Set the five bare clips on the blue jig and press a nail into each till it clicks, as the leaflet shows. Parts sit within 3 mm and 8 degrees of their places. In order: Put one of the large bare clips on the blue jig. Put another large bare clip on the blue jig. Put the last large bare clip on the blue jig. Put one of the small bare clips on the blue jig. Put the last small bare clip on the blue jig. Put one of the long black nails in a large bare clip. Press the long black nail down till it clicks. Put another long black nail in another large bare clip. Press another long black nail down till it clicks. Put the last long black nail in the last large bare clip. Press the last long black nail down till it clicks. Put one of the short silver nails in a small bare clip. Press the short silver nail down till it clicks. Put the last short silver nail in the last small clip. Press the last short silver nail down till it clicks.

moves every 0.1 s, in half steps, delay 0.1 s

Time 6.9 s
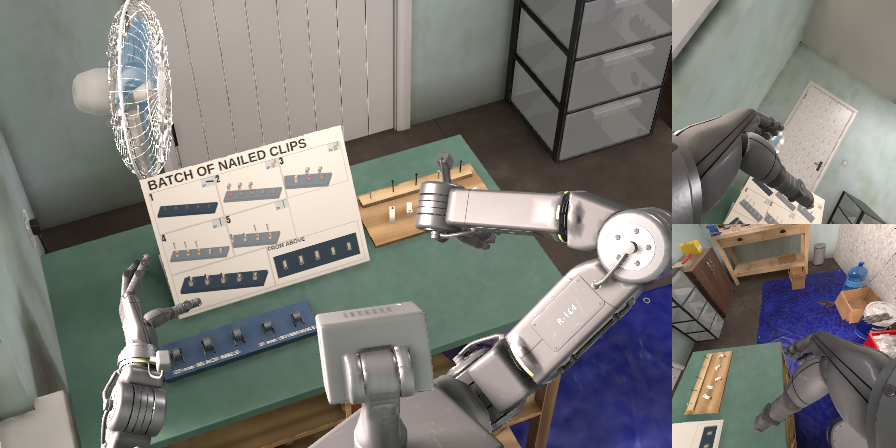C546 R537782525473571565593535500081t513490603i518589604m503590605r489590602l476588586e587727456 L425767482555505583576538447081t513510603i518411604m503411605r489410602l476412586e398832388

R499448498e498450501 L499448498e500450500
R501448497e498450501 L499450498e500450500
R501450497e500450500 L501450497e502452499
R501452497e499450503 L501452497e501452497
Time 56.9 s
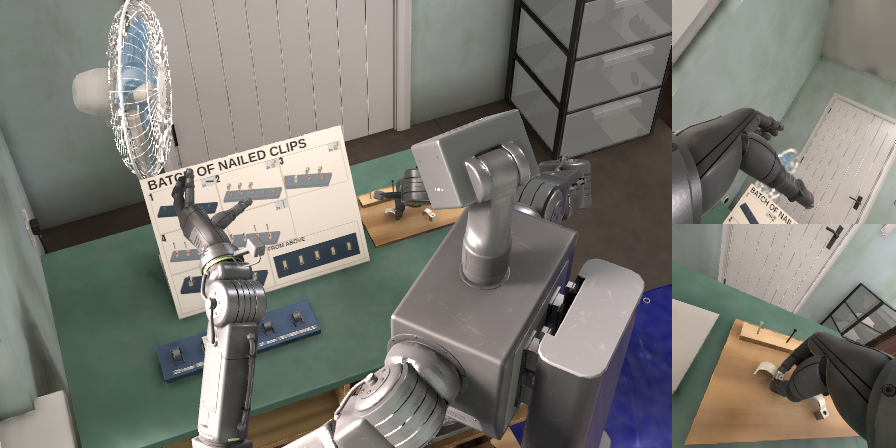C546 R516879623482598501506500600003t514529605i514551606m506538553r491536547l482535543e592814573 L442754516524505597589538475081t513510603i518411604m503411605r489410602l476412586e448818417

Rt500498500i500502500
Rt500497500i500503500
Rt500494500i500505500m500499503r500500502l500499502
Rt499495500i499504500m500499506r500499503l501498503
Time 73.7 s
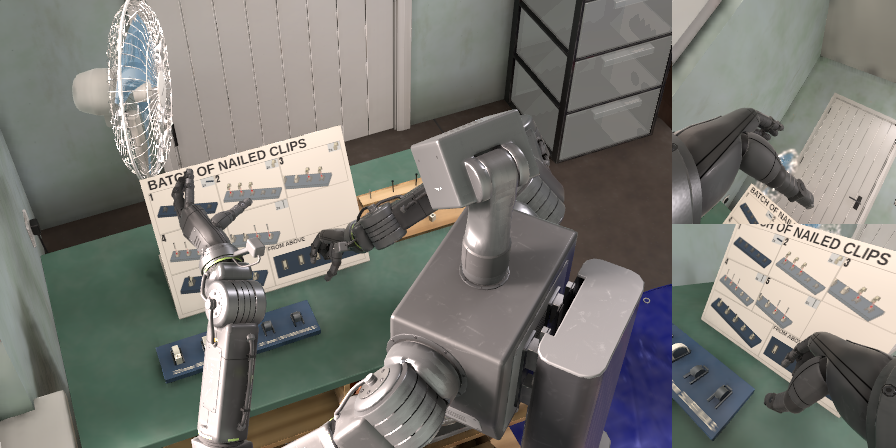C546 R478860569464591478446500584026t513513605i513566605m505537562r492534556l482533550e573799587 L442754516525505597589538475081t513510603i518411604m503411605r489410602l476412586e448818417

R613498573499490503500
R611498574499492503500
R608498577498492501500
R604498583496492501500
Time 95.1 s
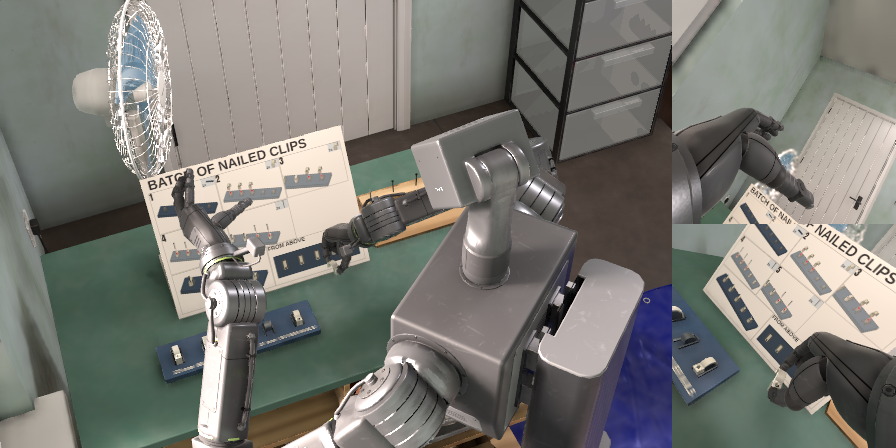C546 R480860568484598487439500579015t512520604i512557605m505538553r492535547l481535542e576809582 L442754516524505597589538476081t513510603i518411604m503411605r489410602l476412586e448818417

R423498438500520500500e359460524
R438500452500516500500e353396548
R444502462500516500500e350378534
R431506457499520498500e334384500
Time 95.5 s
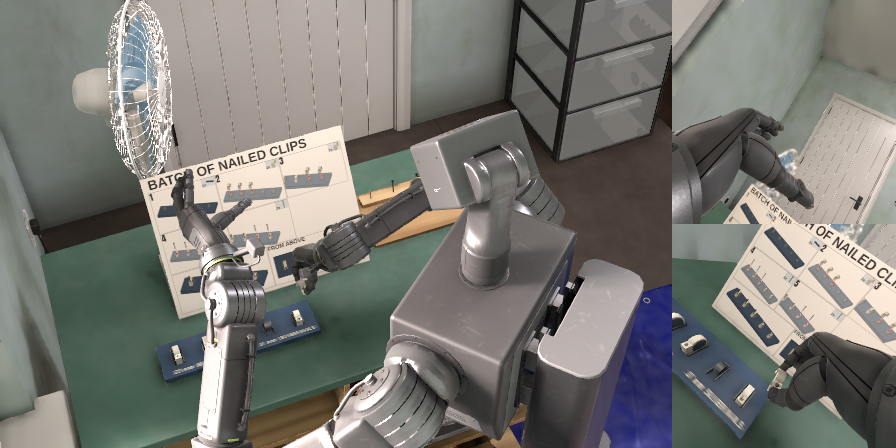C546 R465861557481598489449500586015t512520604i512557605m505538553r492535547l481535542e551809583 L442755516524505597589538476081t513510603i518411604m503411605r489410602l476412586e448818417

R417512449501524497500e328406463
R419526448502522499500e350440442
R435540457502520499500e386470436
R464548474e425490448
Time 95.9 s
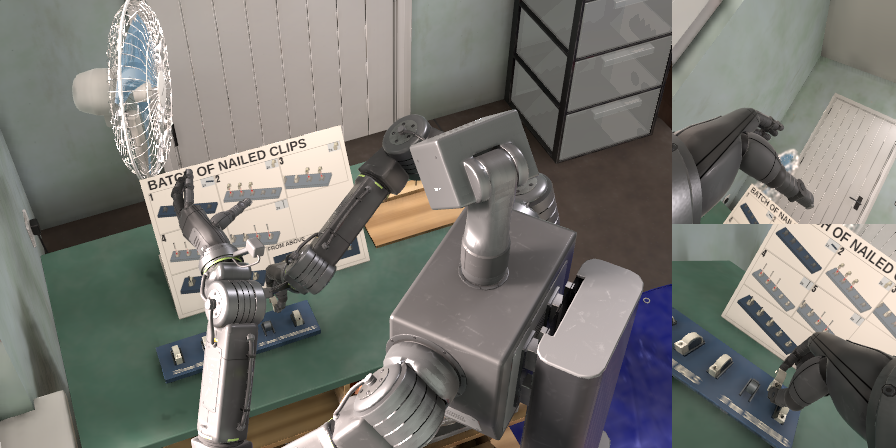C546 R451864548481598492461500592015t512520604i512557605m505538553r492535547l481535542e523793579 L442755516524505597589538476081t513510603i518411604m503411605r489410602l476412586e448818417

R487548488500506500500e456496466
R501538497
R503524501
R503512501
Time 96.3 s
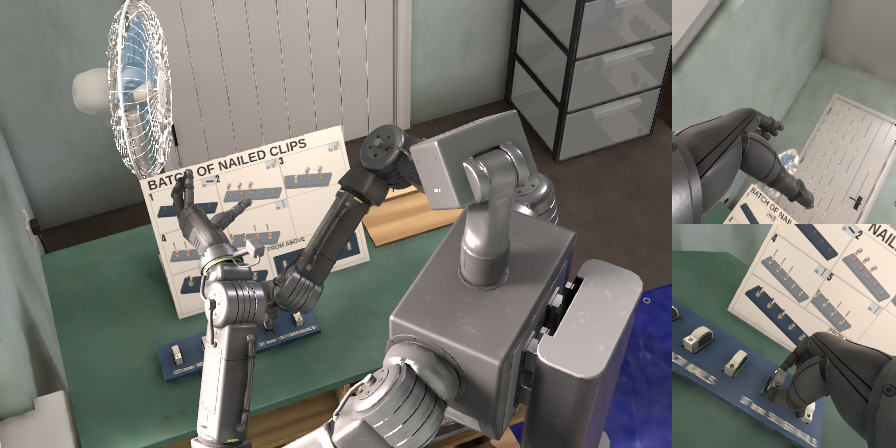C546 R448872546481598493465500594015t512520604i512557605m505538553r492535547l481535542e513791572 L442754516524505597589538476081t513510603i518411604m503411605r489410602l476412586e448818417

hold
hold
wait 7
R503500501
hold
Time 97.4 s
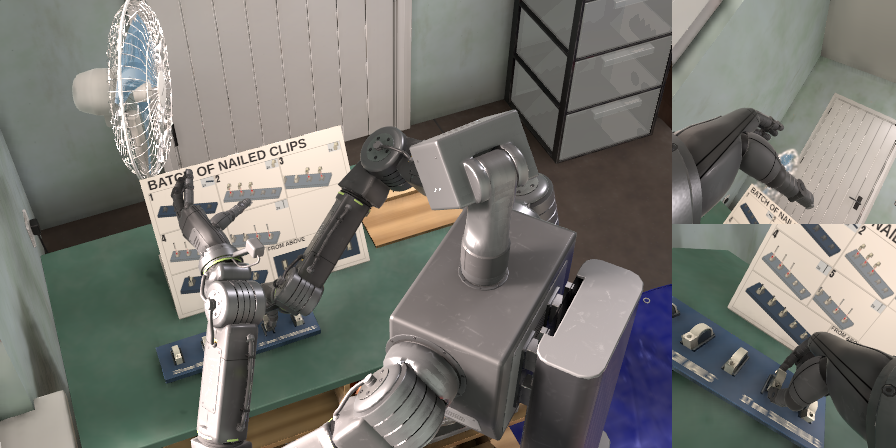C546 R448874546481598493464500593015t512520604i512557605m505538553r492535547l481535542e513792572 L442754516524505597589538476081t513510603i518411604m503411605r489410602l476412586e448818417

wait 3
R504500499500502500500
R504504499501502502500
R504508499
R502510499
R502510499
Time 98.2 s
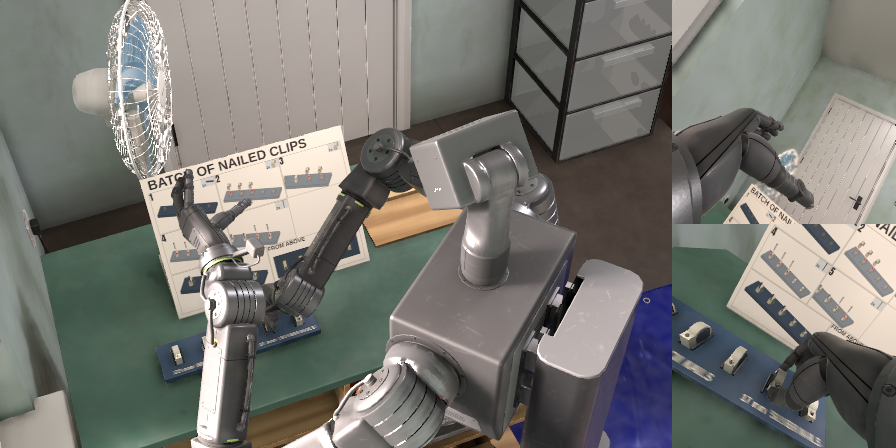C546 R448874546480598493465499594015t512520604i512557605m505538553r492535547l481535542e513793571 L442754516524505597589538476081t513510603i518411604m503411605r489410602l476412586e448818417

R500510500
R502510499
R503510501
hold
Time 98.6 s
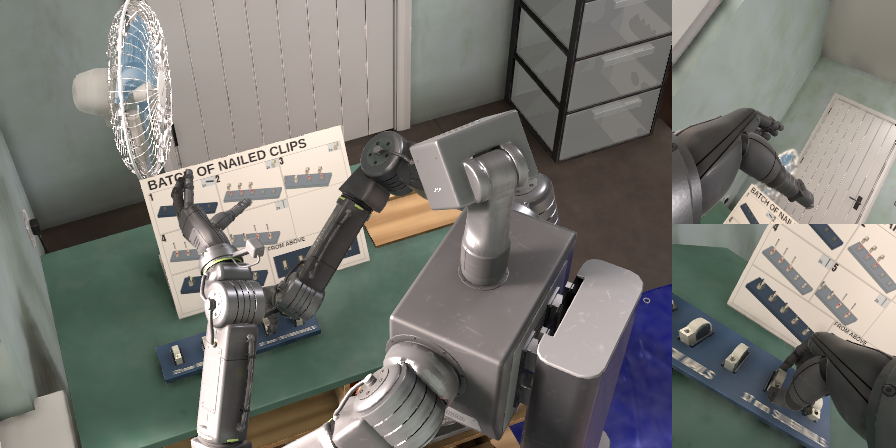C546 R448877546480598493465499594015t512520604i512557605m505538553r492535547l481535542e513795571 L442754516524505597589538476081t513510603i518411604m503411605r489410602l476412586e448818417

hold
hold
R502500499t500506499i501493498r500501500
R502502499t500502500i500498500r500501500
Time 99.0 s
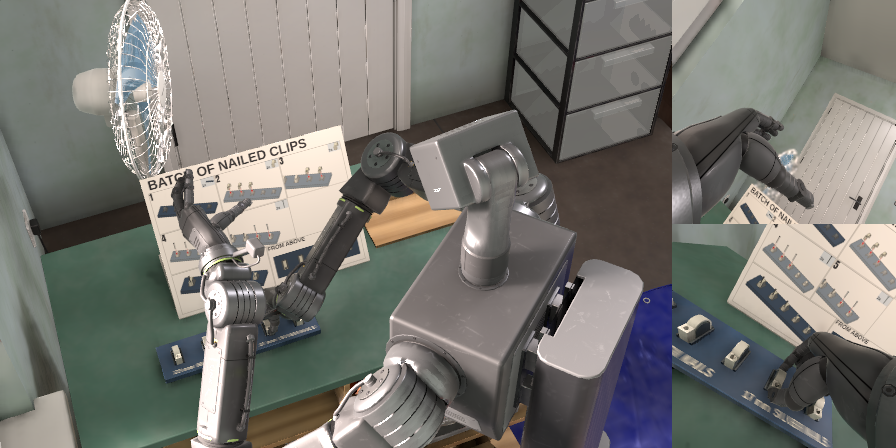C546 R448877546480598493465499594015t512520604i512557605m505538553r492535547l481535542e513795571 L442754516524505597589538476081t513510603i518411604m503411605r489410602l476412586e448818417

Rt500499500i500501500r500499500
Rt500499500i500502500r500499500
Rt500498500i500502500
Rt500498500i500503500
Rt500494500i500507500m500500502r500500501l500500501
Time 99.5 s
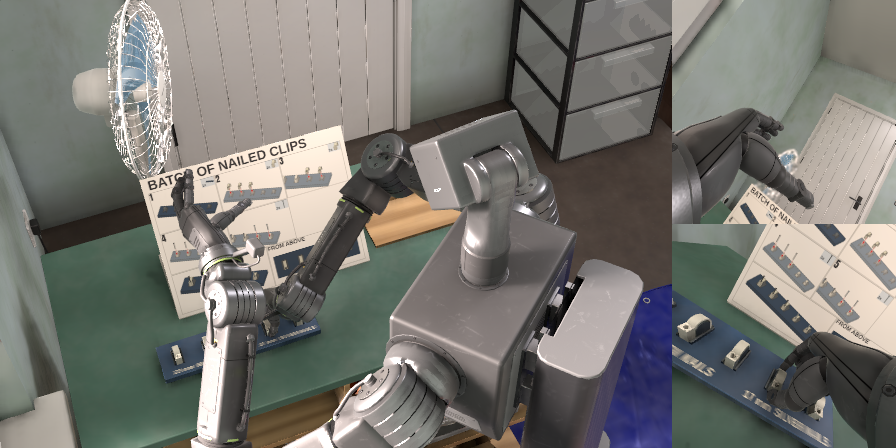C546 R448878546480598493465499594018t512518604i512559605m505538553r492535547l481535542e513795570 L442754516524505597589538476081t513510603i518411604m503411605r489410602l476412586e448818417

Rm500499505r500500503l501498502
Rt500497500m500498506r500499503l501498504
Rm500499506r500499506l500499503
Rt501500500m500500504l500501504
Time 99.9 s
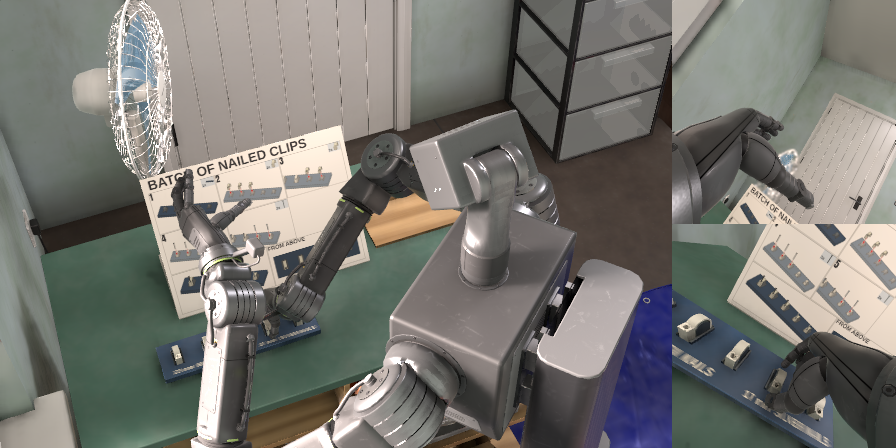C546 R448878546480598493465499594026t512513604i512566605m505536558r492534550l482533545e513795570 L442754516524505597589538476081t513510603i518411604m503411605r489410602l476412586e448818417

Rm500501503l500500504
Rr500500502
hold
hold
R502488499t500506500i500494500
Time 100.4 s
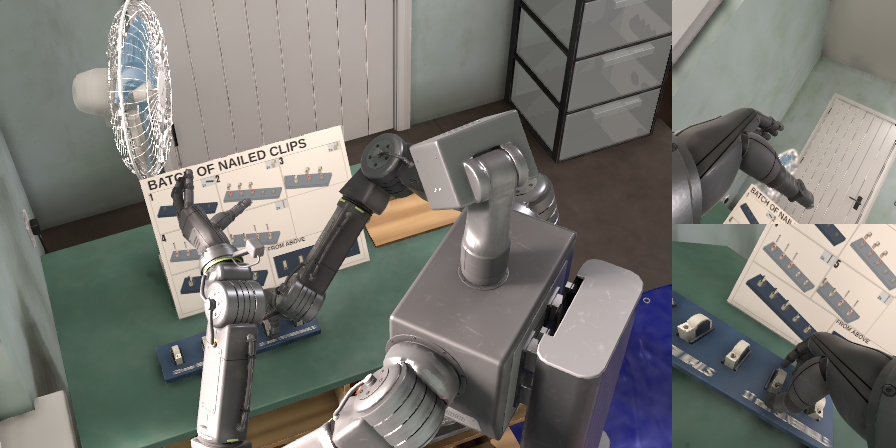C546 R448878546480598493465499594026t513513604i512566605m505537562r492534555l482533550e513795570 L442754516524505597589538476081t513510603i518411604m503411605r489410602l476412586e448818417

R502474499t500511500i500489500
R503448501499504503500t500502500i500498500e501468514
R510428504498506505500t500501500i500499500m500500499e499448518
R536422520497512508500t500501500i500496500m500500501e516432535
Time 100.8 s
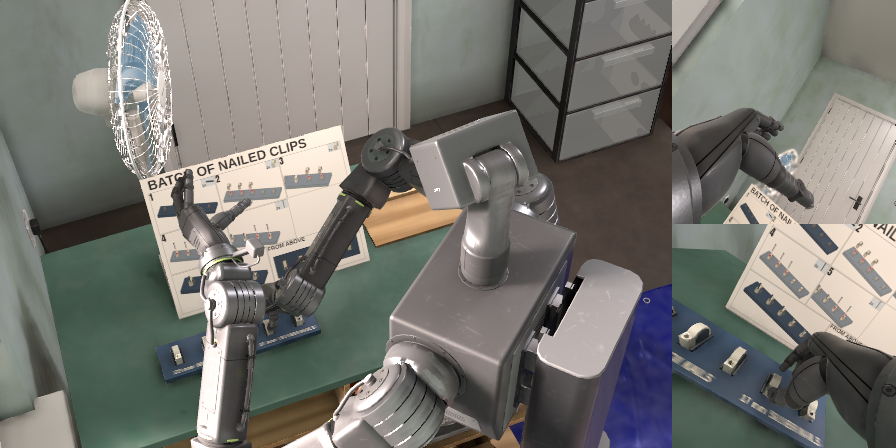C546 R448872546479598493466499594017t513519604i512560605m505537562r492534555l482533550e513793572 L442755516524505597589538475081t513510603i518411604m503411605r489410602l476412586e448818417

R568430540497516510500e549442553
R593452555496520512500t500504500m500500501e571458560
R608472565496522512500t500504500e581464558
R613488567495524515500t500501500i500497499m500500499e583466551
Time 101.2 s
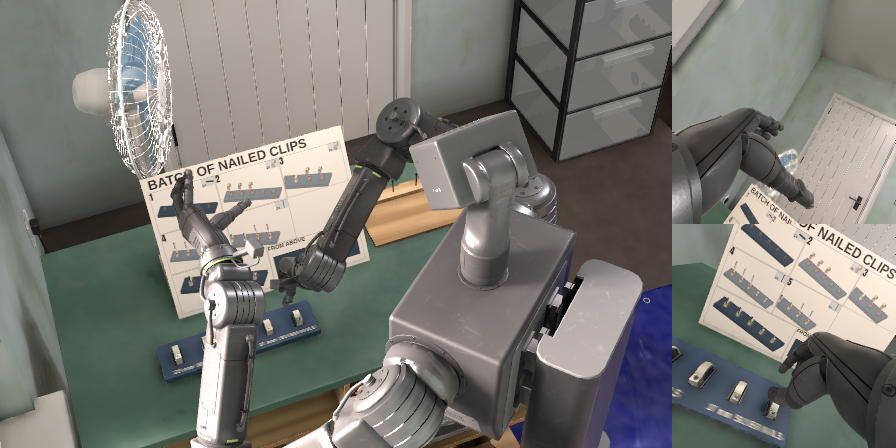C546 R460861554472596494476499597012t513521604i513555606m505537563r492534555l482533550e520783580 L442754515525505597589538475081t513510603i518411604m503411605r489410602l476412586e448818417

R614496569498526516500t500501500i500499500m500499500e588472547
R614500569498526516500i500498500m500500499e594480540
R614502569498526516500i500499500e605490536
R611502572498526516500t500502500i500501500m500501500e627504531
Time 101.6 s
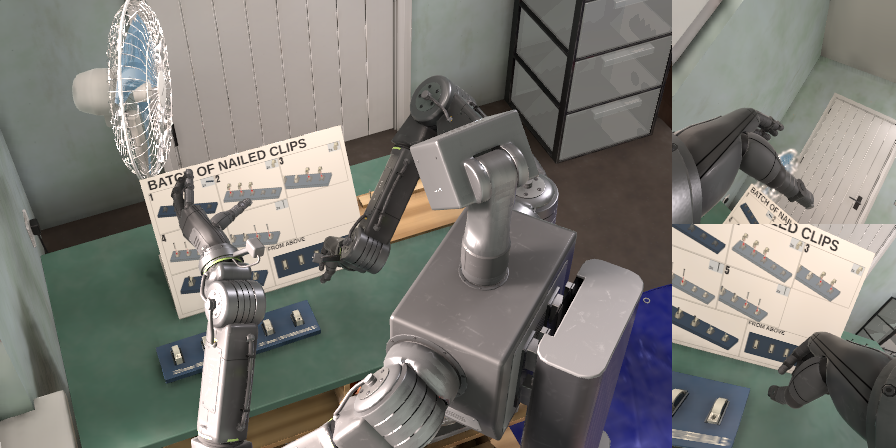C546 R479860566462592497491499600010t513523604i513554605m505536562r492534555l482533550e536778589 L442754516525505597589538475081t513510603i518411604m503411605r489410602l476412586e448818417

R606502576499526518500i500501500m500500501e651524521
R600500583500528517500e662526511
R595500591503528518500e659526494
R586500597503528518500e642514484
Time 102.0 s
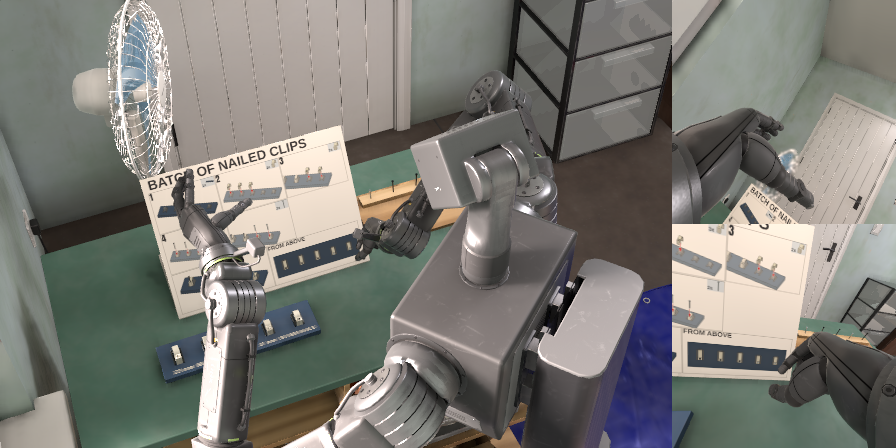C546 R497860580452588503507500600009t513524604i513554605m505537562r492534555l482533550e561780593 L442754516525505597589538475081t513510603i518411604m503411605r489410602l476412586e448818417

R578500604505526517500e622504477
R567500609505526517500
R556498613505526517500
R543498612504526516500
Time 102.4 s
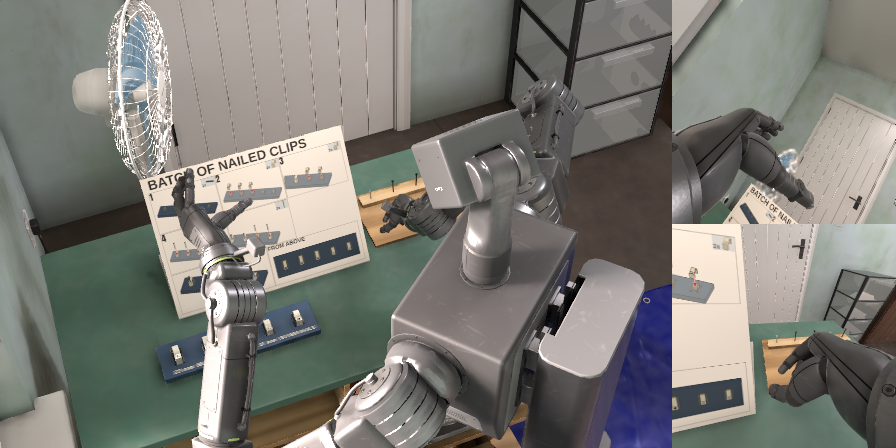C546 R510860599444582513523500597008t513524604i513554605m505537563r492534555l482533550e584781590 L442754516525505597589538475081t513510603i518411604m503411605r489410602l476412586e448817417

R533500610506524515500e530500488
R525502606505522513500e522514489
R522504603507520512500e515524490
R517510601507520512500e509536490
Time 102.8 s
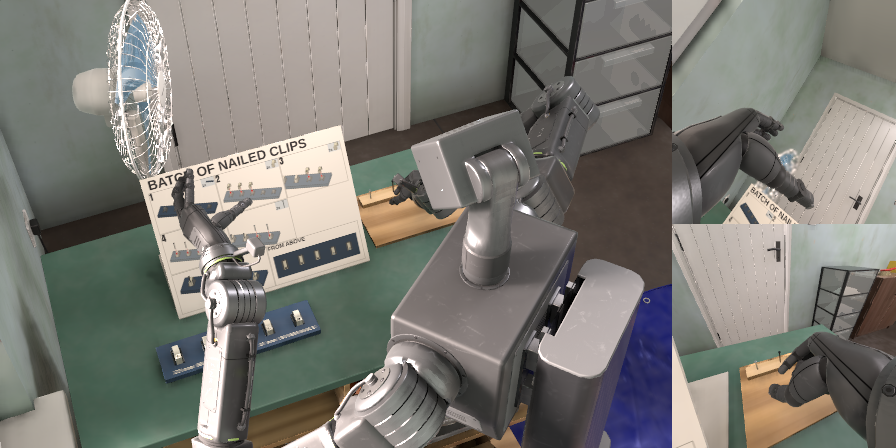C546 R515861619440576523536500593008t513524604i513554605m505537563r492534555l482533550e590781588 L442755516524505597589538475081t513510603i518411604m503411605r489410602l476412586e448818417

R514524600507520512500e500552489
R510542589504518511500e492572486
R501558562504516509500e483584483
R494564533503512507500e477584481
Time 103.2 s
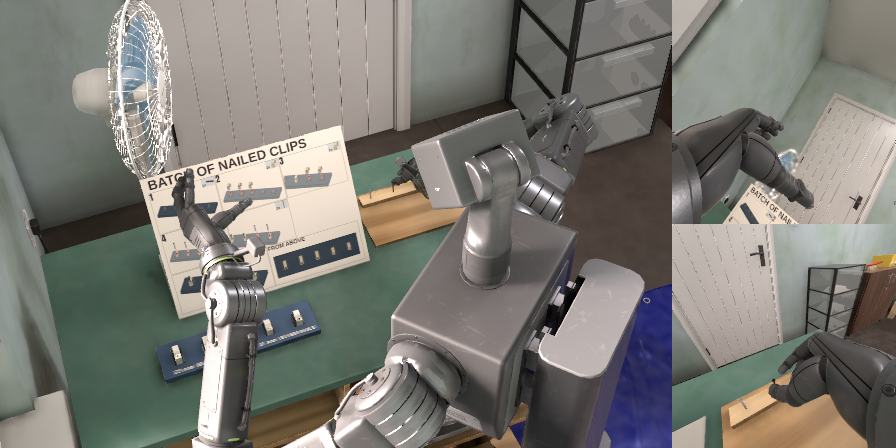C546 R517865637438571532546500589008t513524604i513554605m505537563r492534555l482533550e591788586 L442754516524505597589538475081t513510603i518411604m503411605r489410602l476412586e448817417

R492558512504508505500e479574480
R490544502e484560481
R493530499e490544485
R495520498500502500500e493530488
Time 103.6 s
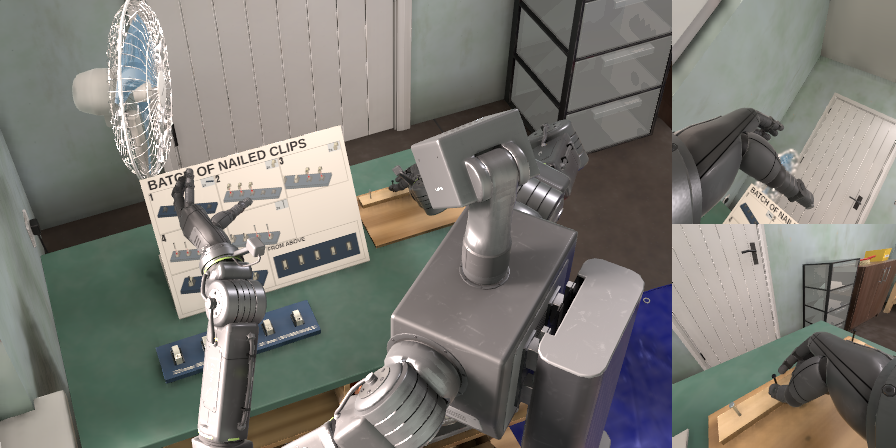C546 R516875641437569536550500587008t513524604i513554605m505537563r492534555l482533550e588801583 L442754516524505597589538475081t513510603i518411604m503411605r489410602l476412586e448817417

hold
hold
hold
hold
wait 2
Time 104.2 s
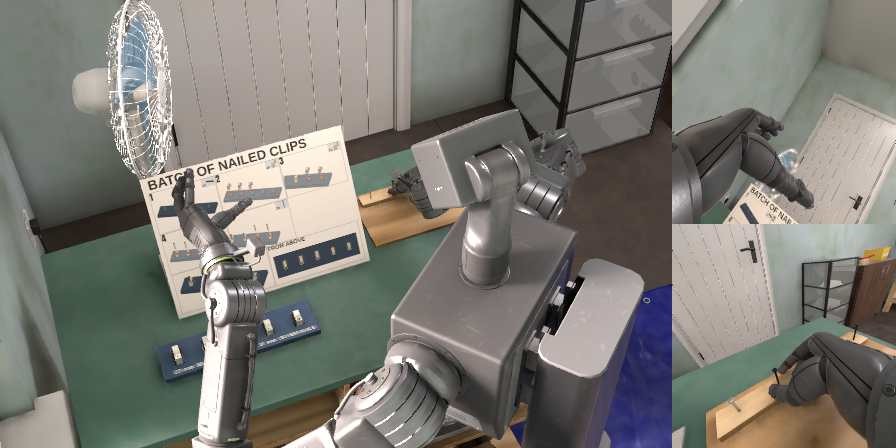C546 R515877641438569536550500586008t513524604i513554605m505537563r492534555l482533550e587804581 L442754516524505597589538475081t513510603i518411604m503411605r489410602l476412586e448818417

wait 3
R500498496
hold
R500496496
hold
hold
R499498498
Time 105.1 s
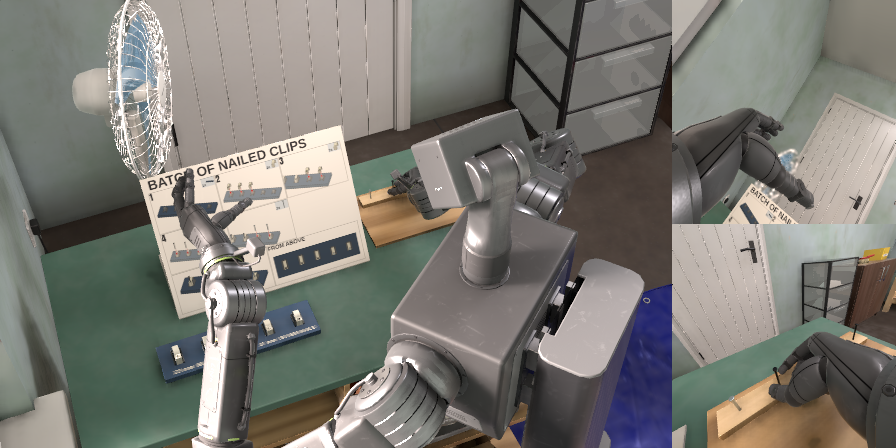C546 R515877641438569536550500586008t513524604i513554605m505537563r492534555l482533550e587804581 L442754516524505597589538475081t513510603i518411604m503411605r489410602l476412586e448818417

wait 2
R499500498
hold
Re500508496
hold
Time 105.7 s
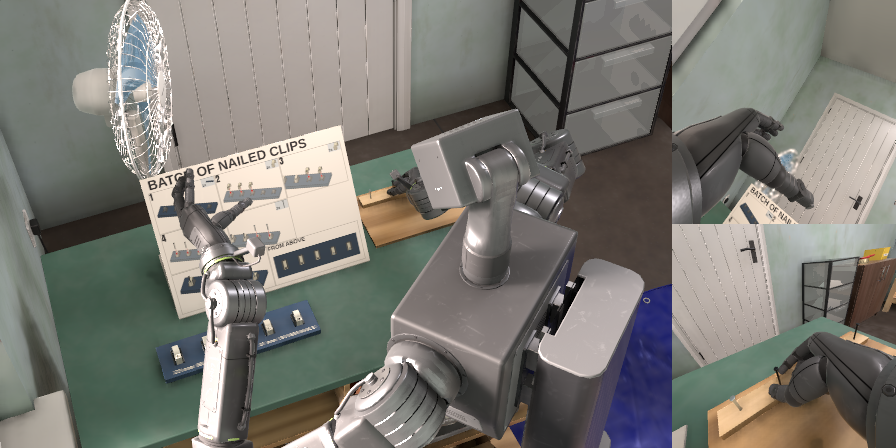C546 R515877641438569536550500586008t513524604i513554605m505537563r492534555l482533550e587805581 L442754516524505597589538475081t513510603i518411604m503411605r489410602l476412586e448818417

hold
hold
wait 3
Re502506495
hold
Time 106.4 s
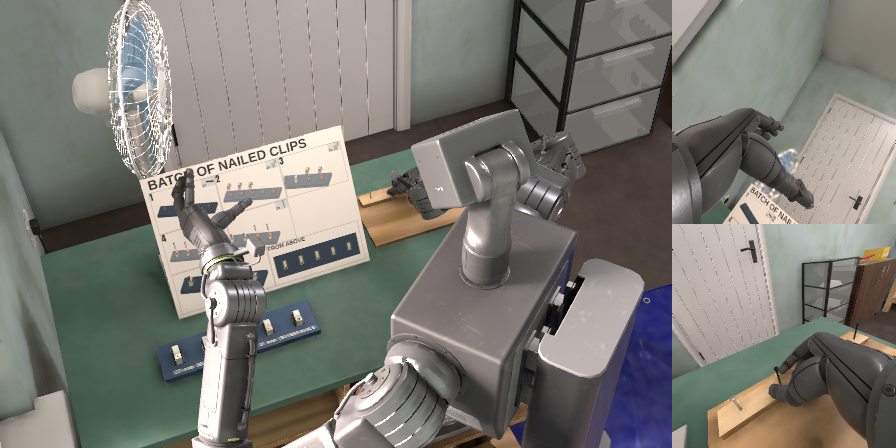C546 R515877641438569536550500586008t513524604i513554605m505537563r492534555l482533550e587805581 L442754516524505597589538475081t513510603i518411604m503411605r489410602l476412586e448818417

R503498497
hold
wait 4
Rt500504500i501495500
hold
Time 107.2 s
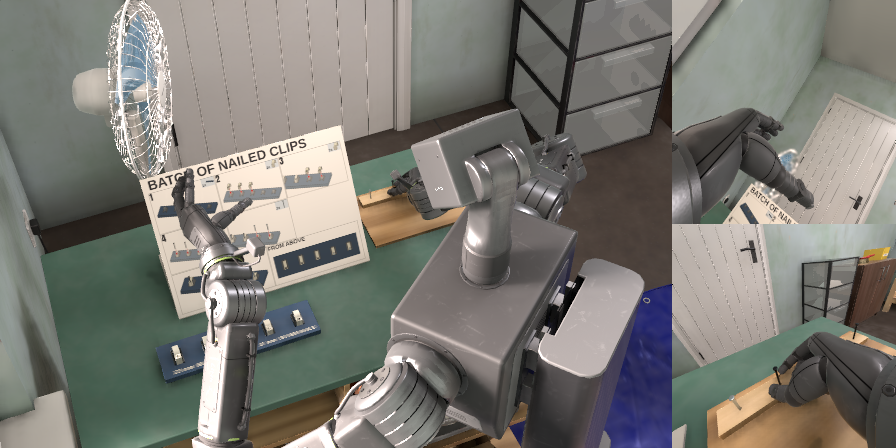C546 R515877641438569536550500586008t513524604i513554605m505537563r492534555l482533550e588806580 L442754516524505597589538475081t513510603i518411604m503411605r489410602l476412586e448817417

Rt500504500i501495500
Rt499504500i500495500
Rt500504500i500495500
Rt500504500i500495500
